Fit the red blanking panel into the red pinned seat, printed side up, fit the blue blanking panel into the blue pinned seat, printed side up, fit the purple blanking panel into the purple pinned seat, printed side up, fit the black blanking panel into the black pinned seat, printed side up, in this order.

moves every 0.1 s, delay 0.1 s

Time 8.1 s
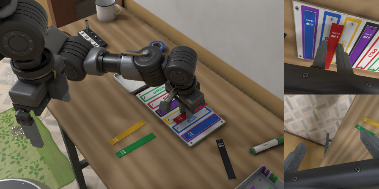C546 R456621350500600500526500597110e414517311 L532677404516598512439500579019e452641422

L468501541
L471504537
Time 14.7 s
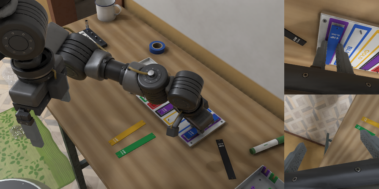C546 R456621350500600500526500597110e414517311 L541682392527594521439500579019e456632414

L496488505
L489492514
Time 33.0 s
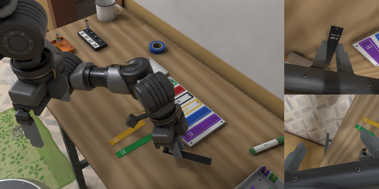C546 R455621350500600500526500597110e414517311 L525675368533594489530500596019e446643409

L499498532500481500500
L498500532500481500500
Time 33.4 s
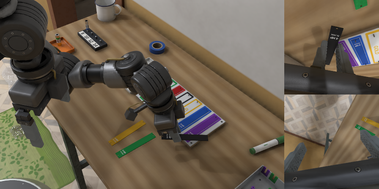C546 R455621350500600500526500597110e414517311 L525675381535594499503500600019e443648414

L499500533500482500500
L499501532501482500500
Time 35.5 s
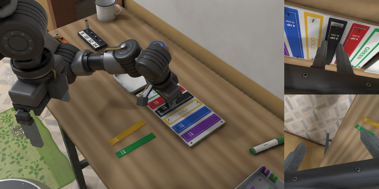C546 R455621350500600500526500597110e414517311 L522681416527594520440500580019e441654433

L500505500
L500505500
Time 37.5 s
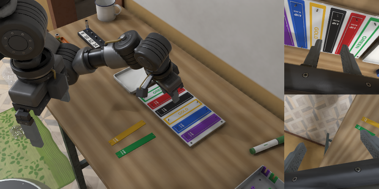C546 R455621350500600500526500597110e414517311 L522670416528594520440500580046e443651429

L501483500501499501540e507494508
L500489500500500501538e507495521
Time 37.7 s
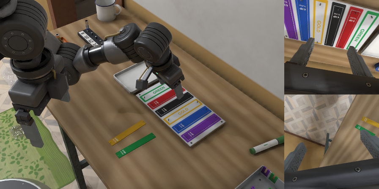C546 R455621350500600500526500597110e414517311 L522664416528594520440501580072e445649428

L500494501500500500500e504497520
hold
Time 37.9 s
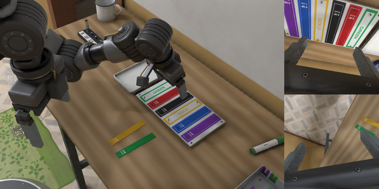C546 R455621350500600500526500597110e414517311 L523661416527594521440500580100e446648431

hold
hold
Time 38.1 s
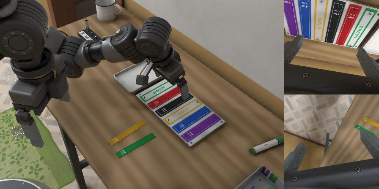C546 R456621350500600500526500597110e414517311 L522661416527594521440500580110e447648434

hold
hold
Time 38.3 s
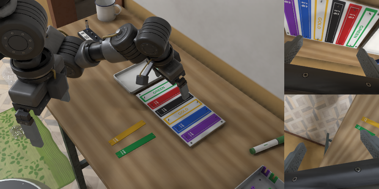C546 R455621350500600500526500597110e414517311 L522661416527594521440500580110e447648434

hold
hold
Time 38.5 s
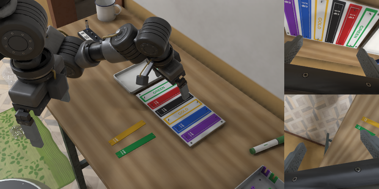C546 R455621350500600500526500597110e414517311 L523661416527594521440500580110e447648434

hold
hold
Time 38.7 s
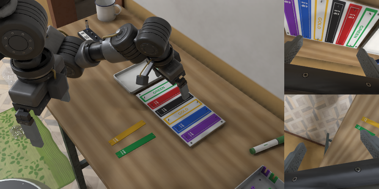C546 R455621350500600500526500597110e414517311 L523661416527594521440500580110e447648434

hold
hold
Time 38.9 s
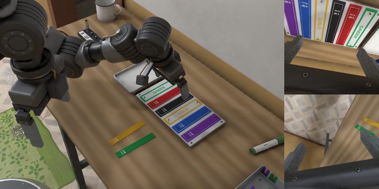C546 R455621350500600500526500597110e414517311 L523661416527594521440500580110e447648434

hold
hold
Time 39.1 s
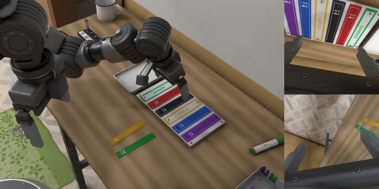C546 R455621350500600500526500597110e414517311 L523661416527594521440500580110e447648434

done
